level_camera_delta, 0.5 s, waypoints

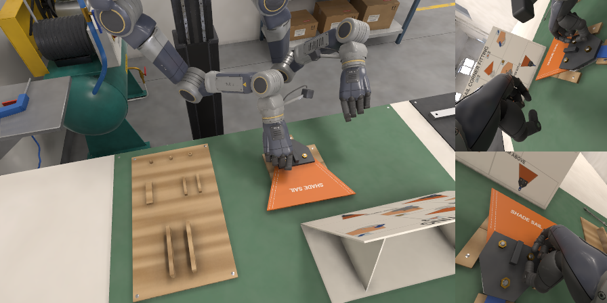R 144 688 506, 14 99 3, 10 1 -99, 9, tips 17 30 106, 17 66 107, 6 43 74, -10 41 65, -21 40 58. L 333 603 595, 25 92 -29, 33 20 92, 9, tips 18 -30 106, 18 -64 108, 6 -43 74, -10 -40 66, -21 -39 60. Base. Camera 699, -3 78 62, 100 3 0

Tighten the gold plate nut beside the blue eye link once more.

R503461508495459501499t500499500i500499500m500500499r500500500l500500501 L500500500500500500501t500500500i500500500m500500500r500500500l500500499 B500500500
